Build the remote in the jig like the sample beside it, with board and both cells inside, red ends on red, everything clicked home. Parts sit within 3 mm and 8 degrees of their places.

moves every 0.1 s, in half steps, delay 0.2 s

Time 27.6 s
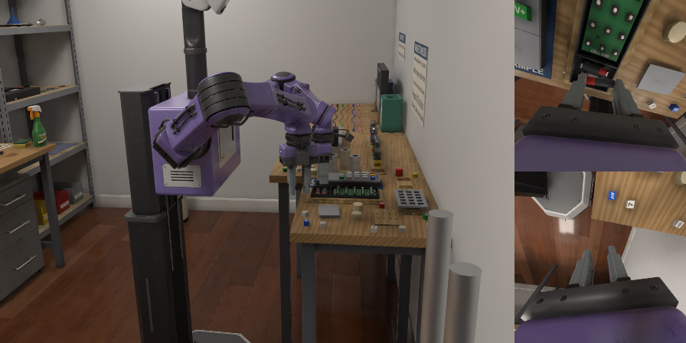C517 R522617580500600500598500520028e481542511 L546636661501600500493500400047e517567739

hold
hold
hold
hold
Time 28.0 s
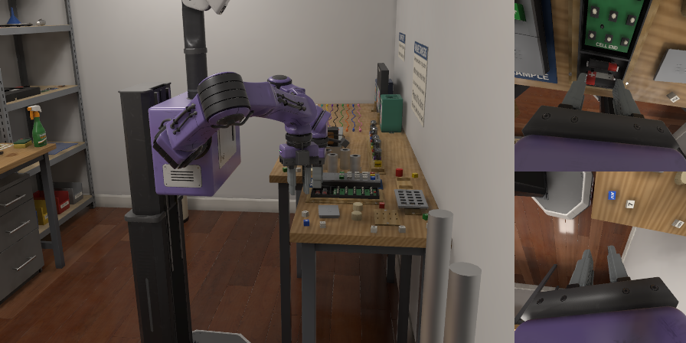C517 R522617580500600500598500520028e481542511 L543640664500600500483500401047e515569741

L500504498
L498508498
L498514498
L498516498
L500520498
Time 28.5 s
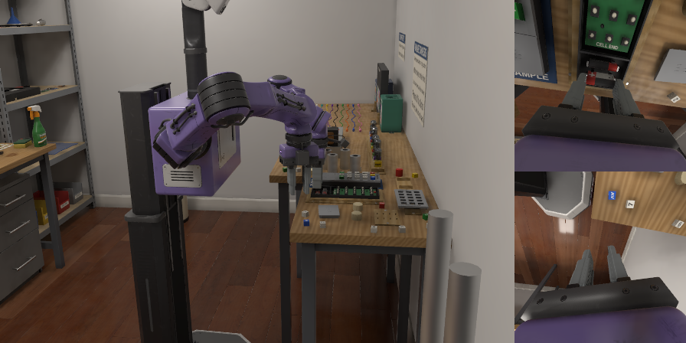C517 R522617580500600500598500520028e481542511 L543640664500600500483500401047e515569741

L500522498
L500526500
L500524500
L500522502
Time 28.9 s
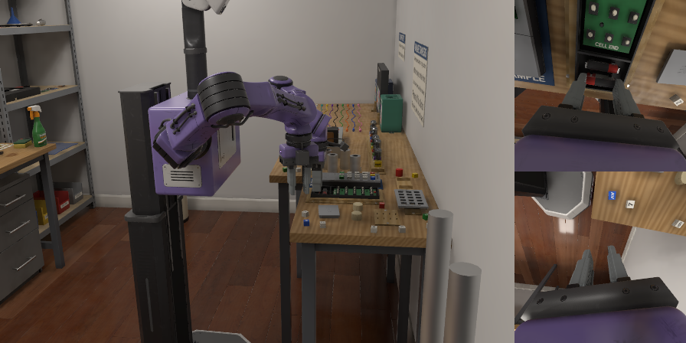C517 R522617580500600500598500520028e481542511 L543643663500600500483500401047e516570741

L498516502500500500500
L498506502
L498500502500500500510
L498498502500500502507
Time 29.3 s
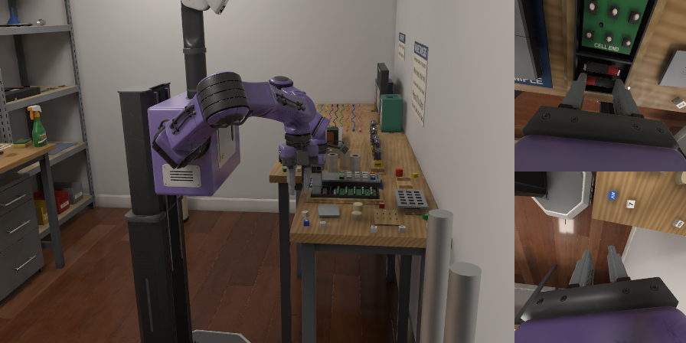C517 R522617580500600500598500520028e481542511 L543645663500600500483500401047e516570741

hold
hold
L500496500
L502488500
